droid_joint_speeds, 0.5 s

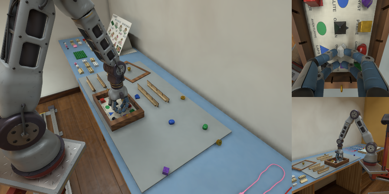R joints 31 26 132 0 23 16, 643 -200 806, -1 1 -100, 68 -73 -1, 14, tips 18 -14 146, 18 16 147, -18 9 145, -18 -9 145. Torso joints 345. Base. Camera 53 -458 1402, 76 15 -63, 19 -98 0

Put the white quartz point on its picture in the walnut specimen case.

[0.00, 0.02, 0.00, 0.00, -0.01, 0.00, 1.00, 0.000, -0.003, 0.002, 0.000, 0.003, 0.002, 0.000, 0.002, 0.000, 0.000, -0.002, 0.000, 0.000, 0.000, 0.000, 0.000]
